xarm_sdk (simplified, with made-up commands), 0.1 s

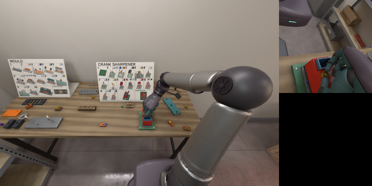R 388 88 870, -3 8 -100, -71 70 8, 6, tips 17 31 106, 18 60 107, 6 44 72, -10 40 63, -21 39 57. Base. Head 0 45. Camera 24 154 1416, 71 0 -71, 0 -100 0
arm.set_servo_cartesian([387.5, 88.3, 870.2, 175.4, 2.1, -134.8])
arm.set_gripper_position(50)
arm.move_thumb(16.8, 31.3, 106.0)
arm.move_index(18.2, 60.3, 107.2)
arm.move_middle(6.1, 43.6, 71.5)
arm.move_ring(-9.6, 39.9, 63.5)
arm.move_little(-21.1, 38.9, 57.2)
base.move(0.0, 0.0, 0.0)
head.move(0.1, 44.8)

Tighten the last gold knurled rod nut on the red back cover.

arm.set_servo_cartesian([388.3, 86.5, 869.7, 174.8, -1.5, -172.8])
arm.set_gripper_position(0)
arm.move_thumb(18.8, 39.3, 103.0)
arm.move_index(20.2, 51.3, 104.2)
arm.move_middle(6.1, 43.6, 68.5)
arm.move_ring(-9.6, 39.9, 60.5)
arm.move_little(-20.1, 39.9, 54.2)
base.move(0.0, 0.1, 0.0)
